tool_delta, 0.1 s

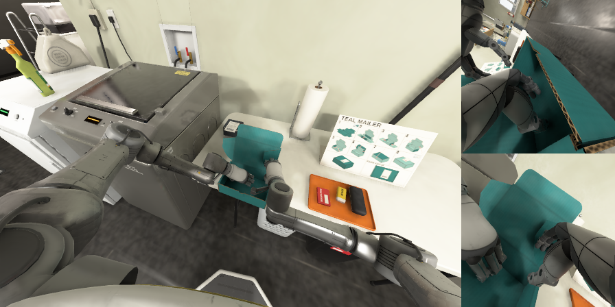R 176 602 447, 5 89 46, 16 -46 87, 60, tips 12 13 134, 25 89 135, 7 91 136, -11 89 131. L 60 705 469, 20 91 37, -93 6 36, 59, tips 13 -14 134, 24 -90 135, 7 -88 135, -11 -89 131. Base. Head 11 46. Camera 1467, 0 72 69, 100 0 0

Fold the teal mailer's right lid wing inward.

R498489494503504505501t500499500i500500500m500501500r500500500 L505503509499501499498t500498500i501501501m500500500r500500500 B500500500
